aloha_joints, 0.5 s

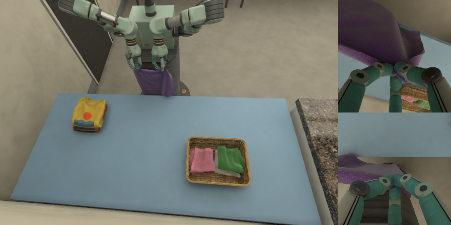R joints 145 21 -111 137 -89 73 23, 332 -73 1032, 30 0 -95, -47 -87 -15, 0, tips 0 -7 147, 5 1 147, -9 6 148. L joints 137 25 -102 138 -96 85 -136, 330 81 1033, 30 1 -95, -74 63 -23, 4, tips 0 8 146, 5 -7 146, -12 -5 145. Torso joints 279. Base. Camera 1082 250 1835, -49 -10 -87, -9 99 -7
[2.385, 0.428, -1.783, 2.406, -1.673, 1.487, -2.378, 0.03, 0.000, 0.008, 0.146, 0.005, -0.007, 0.146, -0.012, -0.005, 0.145, 2.525, 0.371, -1.945, 2.392, -1.557, 1.271, 0.401, 0.00, 0.000, -0.007, 0.147, 0.005, 0.001, 0.147, -0.009, 0.006, 0.148, 0.279, 0.000, 0.000, 0.000]

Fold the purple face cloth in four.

[2.332, 0.421, -1.786, 2.433, -1.666, 1.461, -2.343, 0.27, 0.000, -0.023, 0.123, -0.028, 0.017, 0.110, 0.023, 0.013, 0.114, 2.478, 0.355, -1.948, 2.419, -1.549, 1.244, 0.442, 0.37, 0.000, 0.026, 0.122, -0.034, -0.020, 0.106, 0.033, -0.019, 0.106, 0.280, 0.000, 0.000, 0.000]
